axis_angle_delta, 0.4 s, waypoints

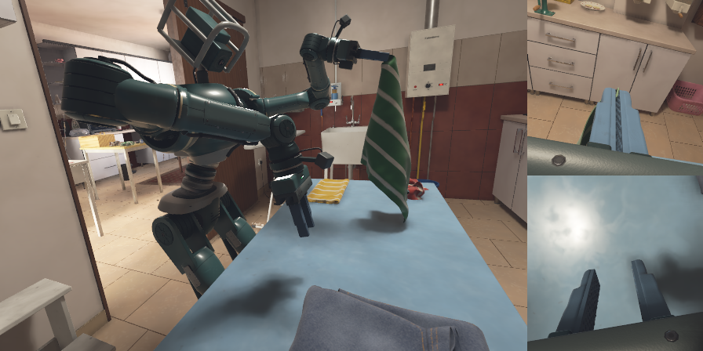R 436 -270 920, 25 1 -97, 0 -100 -1, 33. L 575 90 1279, 97 0 -26, 0 -100 -1, 2. Base. Camera 574 -763 1172, -40 88 -25, 91 40 -8

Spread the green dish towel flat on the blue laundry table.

right position: 0.0 0.0 3.2
left position: 0.0 0.0 3.2; gripper: 0.0
base: 0.0 0.0 0.0
